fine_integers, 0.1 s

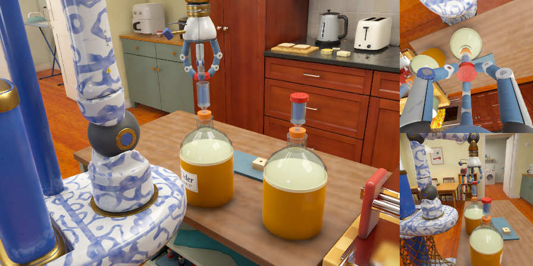R 361 64 1212, -1 0 -100, 64 77 -1, 34, tips 0 -25 146, 22 13 146, -22 13 146. Base. Camera -231 -695 1467, 55 73 -41, 78 -62 -6
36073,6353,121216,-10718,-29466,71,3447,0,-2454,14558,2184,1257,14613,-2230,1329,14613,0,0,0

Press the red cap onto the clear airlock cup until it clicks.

36033,6027,119987,-10701,-29407,174,1926,0,-5,13308,-1164,-443,12463,1070,-470,12463,-4,-2,0
